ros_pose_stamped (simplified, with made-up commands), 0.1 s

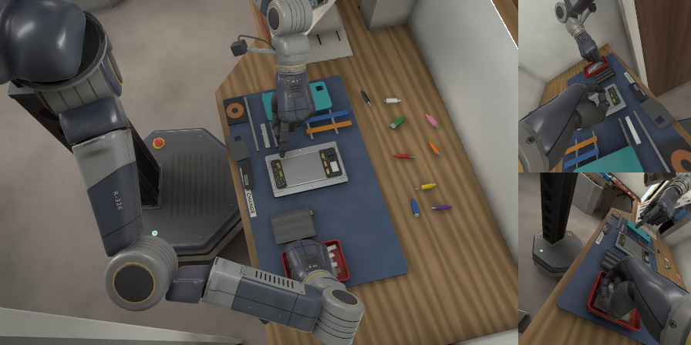R 387 -436 29, -9 -1 -100, -14 99 0, 0, tips 17 39 106, 19 49 107, 7 45 63, -11 43 56, -22 42 51. L 379 -139 83, -14 -8 -99, -19 98 -5, 0, tips 33 -78 95, 29 -109 122, 5 -40 64, -10 -37 59, -22 -37 54. Base. Camera 342 -577 920, -2 37 -93, 100 -5 -4
right_pose: {position: {x: 0.3869, y: -0.4359, z: 0.0286}, orientation: {x: 0.071, y: -0.996, z: 0.002, w: 0.044}}
right_gripper: {position: 0.0000}
right_thumb: {thumb_x: 0.0171, thumb_y: 0.0393, thumb_z: 0.1060}
right_index: {index_x: 0.0195, index_y: 0.0494, index_z: 0.1068}
right_middle: {middle_x: 0.0065, middle_y: 0.0449, middle_z: 0.0630}
right_ring: {ring_x: -0.0105, ring_y: 0.0426, ring_z: 0.0561}
right_little: {little_x: -0.0221, little_y: 0.0418, little_z: 0.0512}
left_pose: {position: {x: 0.3794, y: -0.1388, z: 0.0833}, orientation: {x: 0.092, y: -0.992, z: 0.032, w: 0.075}}
left_gripper: {position: 0.0000}
left_thumb: {thumb_x: 0.0327, thumb_y: -0.0776, thumb_z: 0.0947}
left_index: {index_x: 0.0286, index_y: -0.1093, index_z: 0.1216}
left_middle: {middle_x: 0.0053, middle_y: -0.0405, middle_z: 0.0640}
left_ring: {ring_x: -0.0097, ring_y: -0.0375, ring_z: 0.0588}
left_little: {little_x: -0.0223, little_y: -0.0371, little_z: 0.0545}
base: {forward: 0.0000, left: 0.0000, turn_left: 0.000}

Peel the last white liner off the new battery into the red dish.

right_pose: {position: {x: 0.3869, y: -0.4360, z: 0.0285}, orientation: {x: 0.071, y: -0.996, z: 0.002, w: 0.044}}
right_thumb: {thumb_x: 0.0181, thumb_y: 0.0333, thumb_z: 0.1070}
right_index: {index_x: 0.0185, index_y: 0.0614, index_z: 0.1068}
right_middle: {middle_x: 0.0065, middle_y: 0.0439, middle_z: 0.0690}
right_ring: {ring_x: -0.0095, ring_y: 0.0406, ring_z: 0.0611}
right_little: {little_x: -0.0211, little_y: 0.0398, little_z: 0.0572}
left_pose: {position: {x: 0.3794, y: -0.1389, z: 0.0833}, orientation: {x: 0.092, y: -0.992, z: 0.032, w: 0.075}}
left_thumb: {thumb_x: 0.0327, thumb_y: -0.0777, thumb_z: 0.0951}
left_index: {index_x: 0.0283, index_y: -0.1090, index_z: 0.1215}
left_middle: {middle_x: 0.0052, middle_y: -0.0406, middle_z: 0.0643}
left_ring: {ring_x: -0.0097, ring_y: -0.0375, ring_z: 0.0587}
left_little: {little_x: -0.0220, little_y: -0.0372, little_z: 0.0553}
base: {forward: 0.0001, left: 0.0000, turn_left: 0.000}
